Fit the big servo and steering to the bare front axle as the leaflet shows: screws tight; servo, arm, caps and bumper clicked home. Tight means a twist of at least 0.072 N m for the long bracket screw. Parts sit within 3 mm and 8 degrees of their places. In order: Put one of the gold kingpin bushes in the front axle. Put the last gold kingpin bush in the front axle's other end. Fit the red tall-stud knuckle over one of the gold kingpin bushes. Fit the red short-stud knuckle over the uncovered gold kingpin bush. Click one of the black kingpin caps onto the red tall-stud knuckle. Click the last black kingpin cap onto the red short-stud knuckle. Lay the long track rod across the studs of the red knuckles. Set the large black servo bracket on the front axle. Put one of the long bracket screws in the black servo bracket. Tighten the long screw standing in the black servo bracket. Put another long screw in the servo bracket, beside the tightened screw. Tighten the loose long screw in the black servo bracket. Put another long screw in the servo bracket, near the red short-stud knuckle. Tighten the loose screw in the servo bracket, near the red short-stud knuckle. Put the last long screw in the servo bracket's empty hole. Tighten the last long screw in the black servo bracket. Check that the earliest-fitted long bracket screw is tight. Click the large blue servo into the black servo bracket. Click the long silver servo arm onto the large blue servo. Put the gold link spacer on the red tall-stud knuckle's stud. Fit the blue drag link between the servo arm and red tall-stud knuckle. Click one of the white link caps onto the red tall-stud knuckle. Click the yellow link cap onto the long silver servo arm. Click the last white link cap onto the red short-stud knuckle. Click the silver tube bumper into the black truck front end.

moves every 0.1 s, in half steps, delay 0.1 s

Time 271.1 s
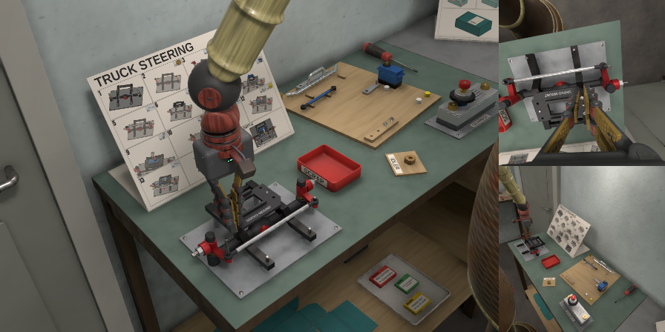C537 R478665428500600500411500455008e542513418

R501496497500516500500
R504496499498466501500
R507496502498428501500
R509496503500412500500
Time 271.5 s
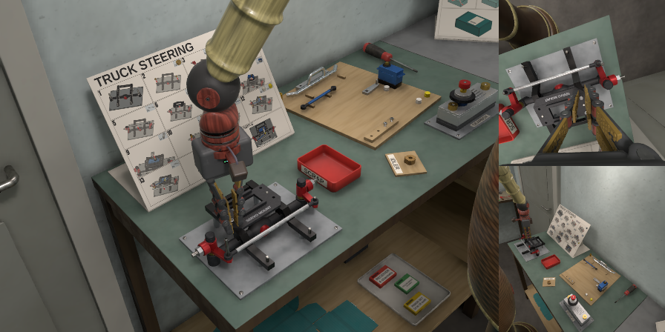C537 R478665428500600500416500446012e542512418

R508496504500416500495
R504496501500446500500
hold
R504496499
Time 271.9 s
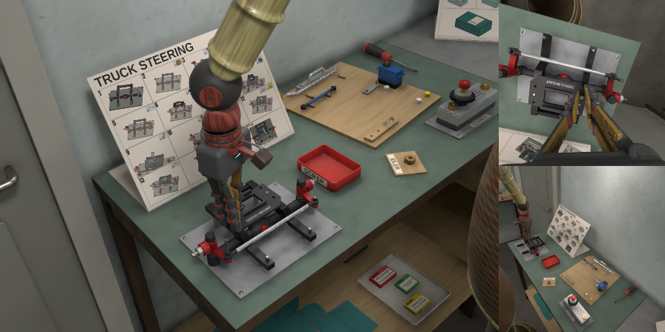C537 R479665429500600500443500418012e542512418

R504496499501508502500
R502496499501536502500
R499496496500568500500
R499496496500586500500
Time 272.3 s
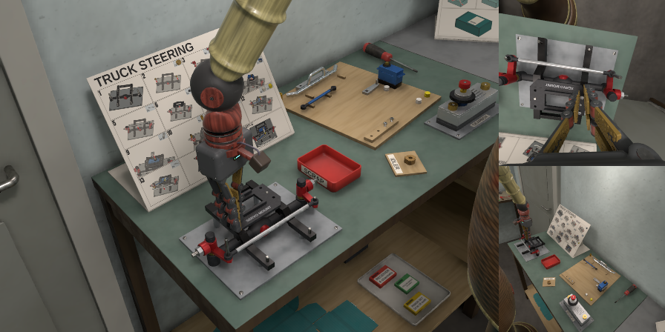C537 R479665429500600500430500429008e542512418

R497496497500584500504
R499496498499554503500
R501496497499516503500
R504496499500468500500
